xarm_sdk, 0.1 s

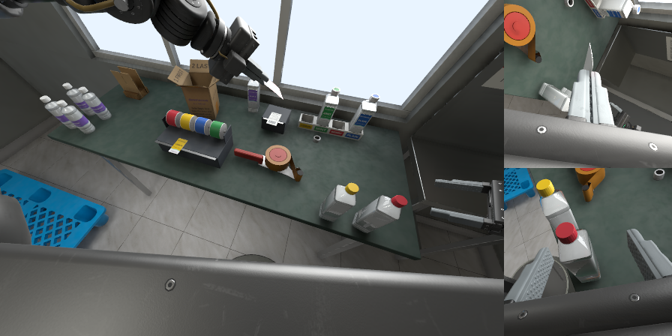R 325 -441 1038, 45 72 -53, 85 -53 0, 84. L 546 5 1197, 28 -70 -66, 6 -67 74, 0. Base. Camera 120 4 1426, 56 4 -83, 6 -100 0
right.set_servo_cartesian([324.6, -441.3, 1038.1, 180.0, -57.8, 57.9])
right.set_gripper_position(651)
left.set_servo_cartesian([546.4, 5.3, 1196.6, 131.9, -8.1, 14.4])
left.set_gripper_position(3)
base.move(0.0, 0.0, 0.0)

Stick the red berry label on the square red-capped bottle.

right.set_servo_cartesian([298.5, -442.0, 1027.7, 179.9, -59.6, 64.4])
left.set_servo_cartesian([547.1, 5.9, 1195.9, 131.8, -8.0, 14.7])
